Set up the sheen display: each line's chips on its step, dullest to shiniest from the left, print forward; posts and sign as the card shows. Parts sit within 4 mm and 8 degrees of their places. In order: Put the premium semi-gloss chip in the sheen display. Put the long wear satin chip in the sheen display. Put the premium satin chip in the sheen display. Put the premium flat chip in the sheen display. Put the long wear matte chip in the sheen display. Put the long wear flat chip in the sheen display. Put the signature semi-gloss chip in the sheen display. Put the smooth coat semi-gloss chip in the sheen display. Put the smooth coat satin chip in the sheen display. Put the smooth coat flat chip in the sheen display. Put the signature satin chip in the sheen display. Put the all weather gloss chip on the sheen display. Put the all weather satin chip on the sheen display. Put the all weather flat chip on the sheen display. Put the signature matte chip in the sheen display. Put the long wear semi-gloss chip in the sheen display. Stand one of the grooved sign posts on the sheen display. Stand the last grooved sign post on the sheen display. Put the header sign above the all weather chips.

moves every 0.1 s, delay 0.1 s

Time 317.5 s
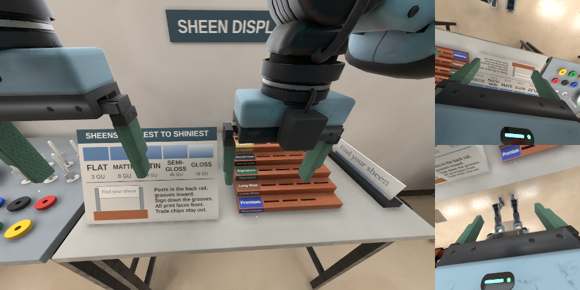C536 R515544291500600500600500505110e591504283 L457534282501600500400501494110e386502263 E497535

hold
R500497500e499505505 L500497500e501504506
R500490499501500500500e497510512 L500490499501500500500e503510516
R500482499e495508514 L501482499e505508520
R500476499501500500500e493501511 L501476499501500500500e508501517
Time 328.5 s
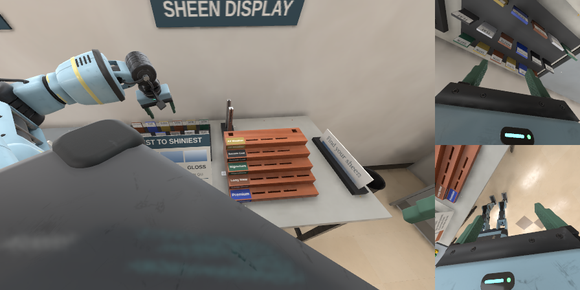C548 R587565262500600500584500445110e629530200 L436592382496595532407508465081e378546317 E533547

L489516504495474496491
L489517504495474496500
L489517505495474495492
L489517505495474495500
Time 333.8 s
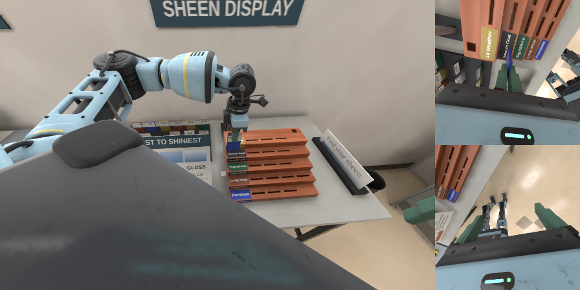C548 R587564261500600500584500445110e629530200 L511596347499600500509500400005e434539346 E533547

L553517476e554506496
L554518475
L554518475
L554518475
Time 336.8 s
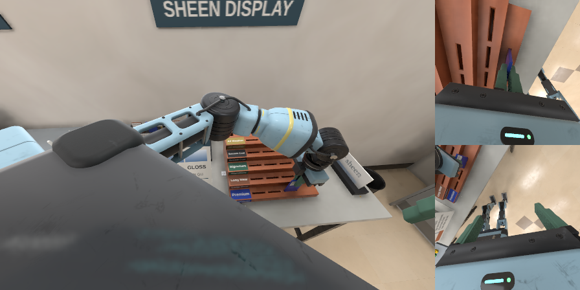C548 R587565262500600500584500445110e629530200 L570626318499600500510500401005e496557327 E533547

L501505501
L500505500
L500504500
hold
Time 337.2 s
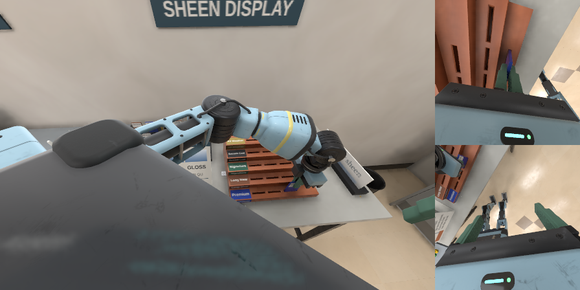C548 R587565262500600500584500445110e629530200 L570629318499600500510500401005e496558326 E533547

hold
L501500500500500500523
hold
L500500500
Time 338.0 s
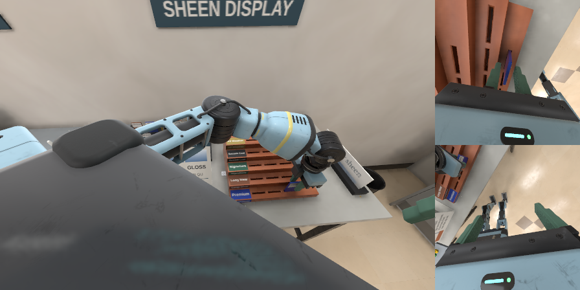C548 R587565262500600500584500445110e629530200 L570630318499600500510500401028e496558326 E533547

L496457504
L489447508
L475451518
L462462526
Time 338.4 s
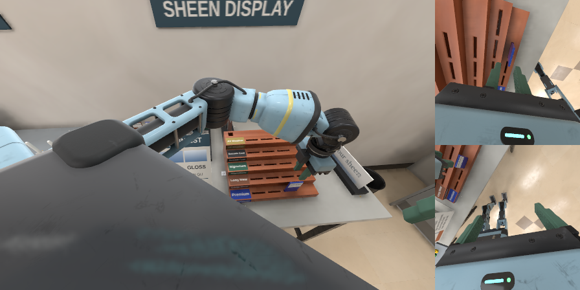C548 R587565262500600500584500445110e629530200 L567609321500600500510500400028e492549330 E533547

L454477533
L449490537e449490524
L447501538
L447505537
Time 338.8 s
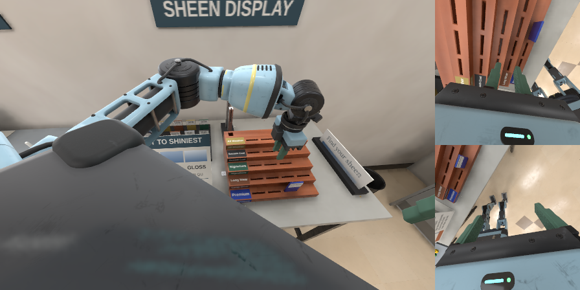C548 R587565262500600500584500445110e629530200 L549601334500600500510500400028e473542341 E533547

L448507537
L448507538
L447508538
L448508537500500501503
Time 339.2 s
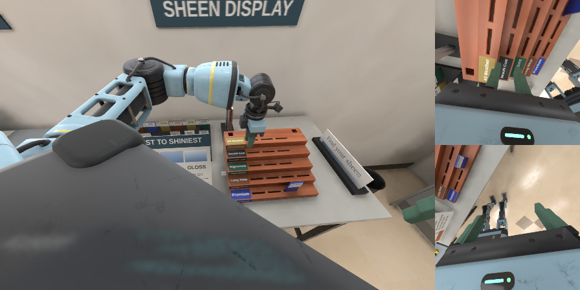C548 R587565262500600500584500445110e629530200 L523604352500600500510500400028e449543347 E533547

L447508538
L448507538500500500500e458501496
L447507538e460500494
L449507537
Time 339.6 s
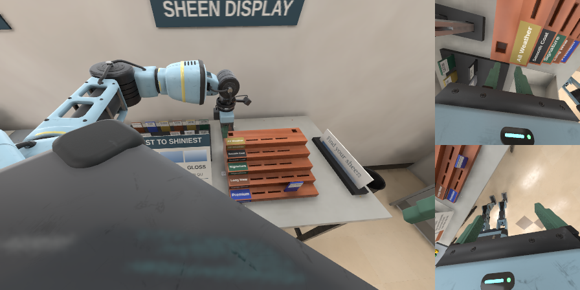C548 R587565262500600500584500445110e629530200 L500607369500600500510500400031e429544346 E533547

L448508538
L447507539
L448507538
L448507537
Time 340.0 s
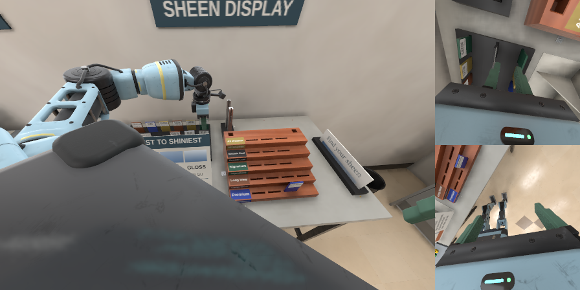C548 R587565262500600500584500445110e629530200 L477610385500600500510500400031e415546342 E533547

L448507538
L449507538
L451507536500501501500e498501499
R500500500 L453507534e503501501
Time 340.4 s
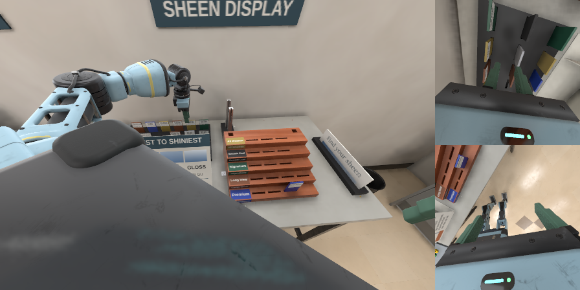C548 R587565262500600500584500445110e629530200 L454614401500600499510499400031e409548340 E533547

L462510528
L472515521501500500500
L486516512
L495514504
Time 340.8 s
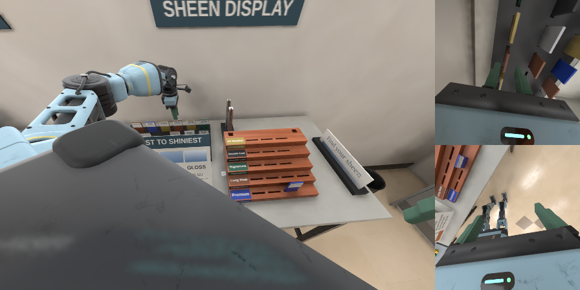C548 R587564261500600500584500445110e629530200 L439618411500600499509499400031e411550341 E533547

L500509501
hold
hold
hold
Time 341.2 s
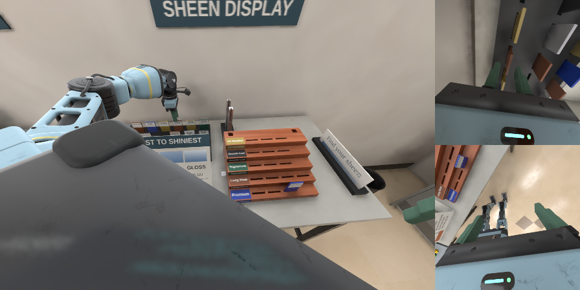C548 R587565261500600500584500445110e629530200 L438622412500600500509500400031e412552341 E533547

L501510498
L501519497
L501520498
L501515500
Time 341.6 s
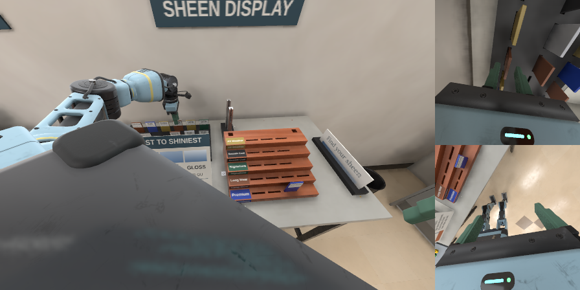C548 R587565261500600500584500445110e629530200 L438627412500600500509500400031e412554341 E533547

L500509500
L500505500500500500469
hold
hold
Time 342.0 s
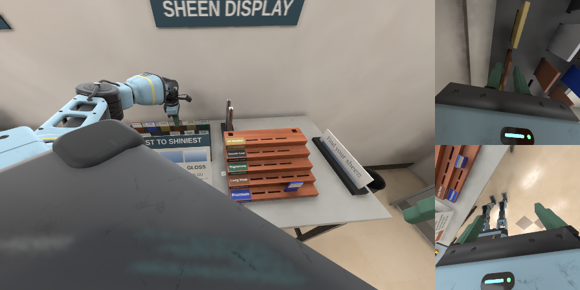C548 R587565261500600500584500445110e629530200 L438631412500600500509500400019e414556341 E533547

hold
hold
hold
L500498500
L500487500
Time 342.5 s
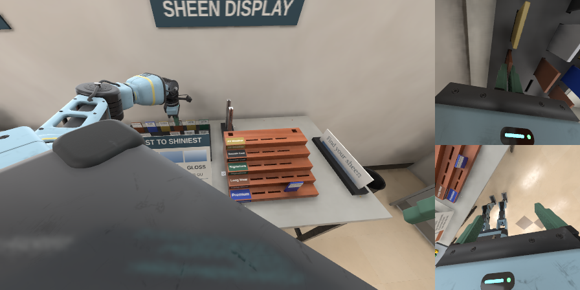C548 R587565261500600500584500445110e629530200 L438631412500600500509500400005e414556341 E533547

L501473500
L504458498
L507448495
L516444490
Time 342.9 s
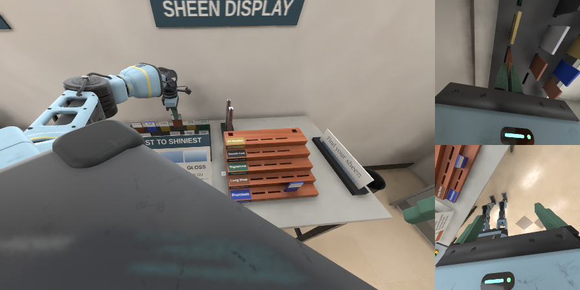C548 R587565261500600500584500445110e629530200 L439620411500600500509500400005e411551341 E533547

L524447484499499501500
L534455479e500480499
L542464474
L548475470
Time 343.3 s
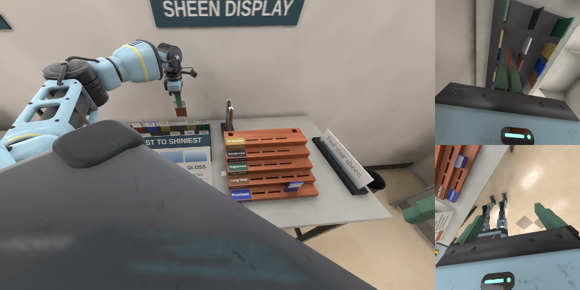C548 R587565261500600500584500445110e629530200 L449597405500600500510500400005e408542340 E533547

L551484468
L552491467
L553495466
L553500466e523495507
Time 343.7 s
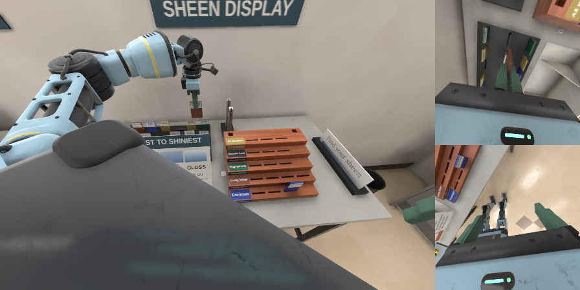C548 R587565261500600500584500445110e629530200 L471589391499600500510500400005e413539342 E533547

L553503466e527495507
L553504466e530497507
L553504466e534499506
L552505467e537499505
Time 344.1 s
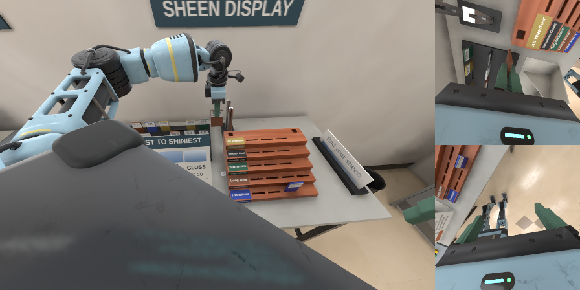C548 R587564261500600500584500445110e629530200 L497590375499600500510500400005e425537345 E533547

L553503467
L553505466
L553504466
L553504466
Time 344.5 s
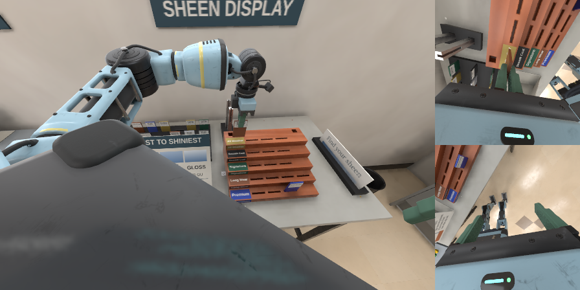C548 R587565261500600500583500445110e629530200 L521592360499600500510500400005e443537346 E533547

L552503467
L552503467
L552505467e550499485
L552509467
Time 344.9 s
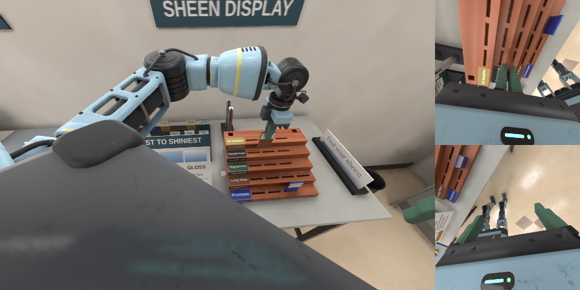C548 R587565261500600500584500445110e629530200 L544593345499600499510499400005e465538343 E533547

L550515469
L543525473
L534534478
L522537486
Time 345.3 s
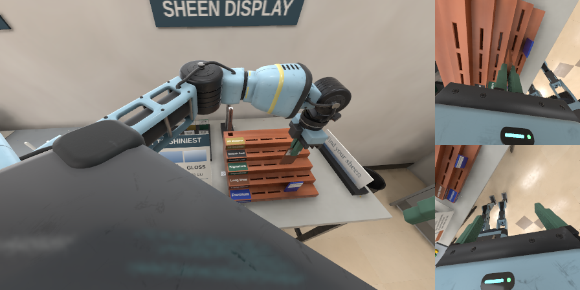C548 R587564261500600500584500445110e629530200 L562600334498600499510499400005e486541334 E533547

L511533494
L504526498
L501517500
L499509500
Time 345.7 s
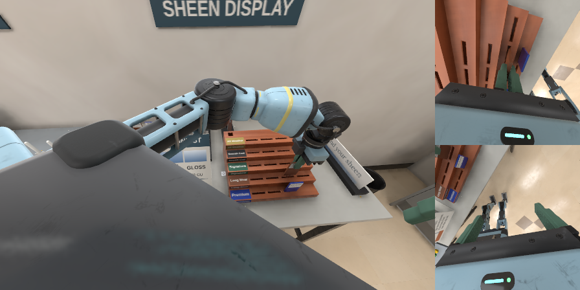C548 R587564261500600500584500445110e629530200 L569615329499600499510499400005e493549329 E533547

hold
hold
hold
L501501501
L501503501
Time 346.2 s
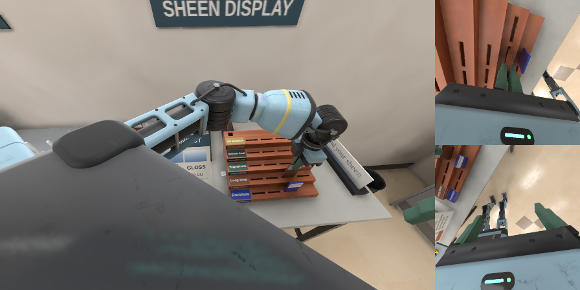C548 R587564261500600500584500445110e629530200 L568616330499600499510499400005e493550329 E533547

L501505500
L501506500
L501505500
L500505500
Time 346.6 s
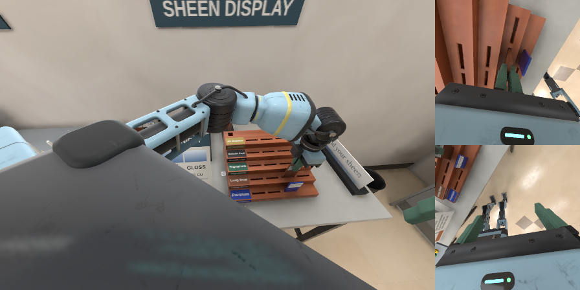C548 R587564261500600500583500445110e629530200 L569618330499600499510499400005e494551329 E533547

L500505500
L500505500
L500505500
L500505500
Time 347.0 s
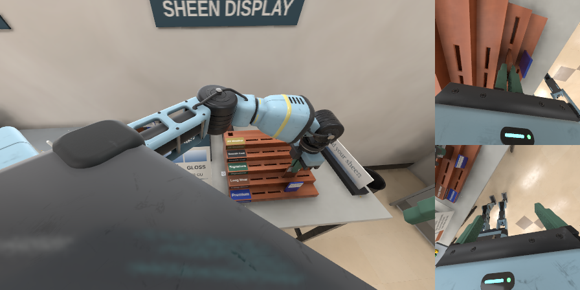C548 R587564261500600500584500445110e629530200 L569621330499600499510499400005e494553328 E533547

L500505500
L500505500
L500505500
hold
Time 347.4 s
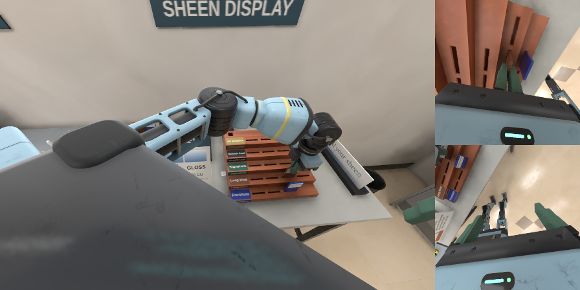C548 R587564261500600500584500445110e629530200 L569623330499600499510499400005e494554328 E533547

hold
hold
L500501500500500500523
hold
hold
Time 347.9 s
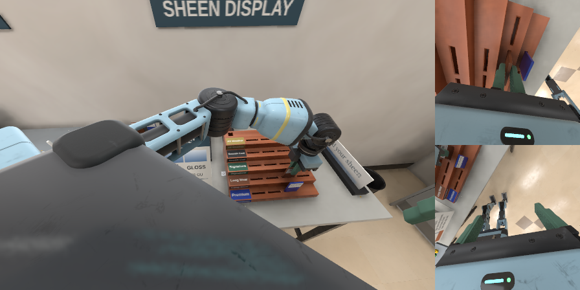C548 R587565261500600500584500445110e629530200 L569623330499600499510499400019e494554328 E533547

hold
L500499500
L500490500
L499478501
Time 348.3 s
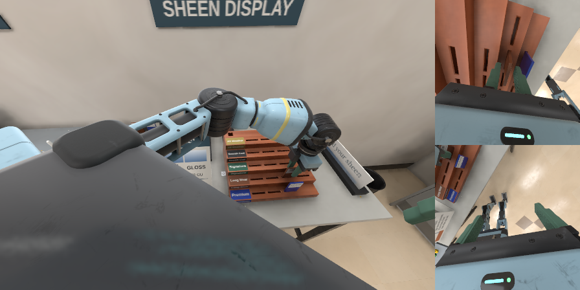C548 R587564261500600500584500445110e629530200 L569623330499600499510499400028e494554328 E533547

L489468504
L475464507
L459470512500499500500
L447482515
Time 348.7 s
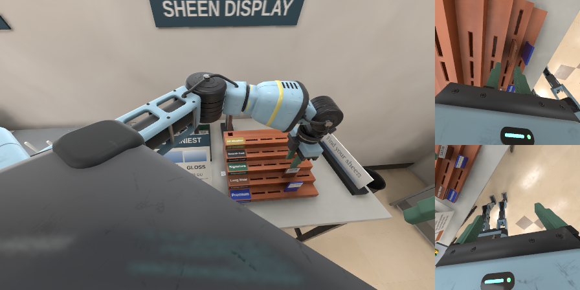C548 R587565261500600500584500445110e628530200 L564611332499600500510500400028e488547333 E533547

L441489517
L440489518
L441489517
L441489517500500500503e440491510
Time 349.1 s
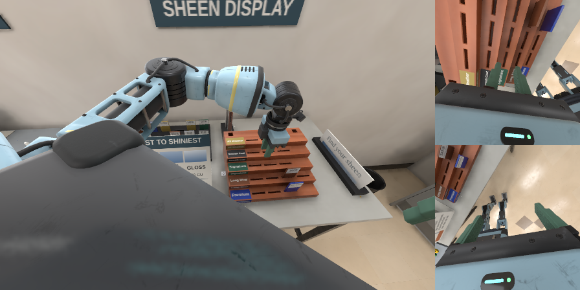C548 R587565261500600500584500445110e629530200 L537603339500600500510500401028e464542344 E533547

L441490517e441491505
L441490517
L441490517499500501500
L441489518
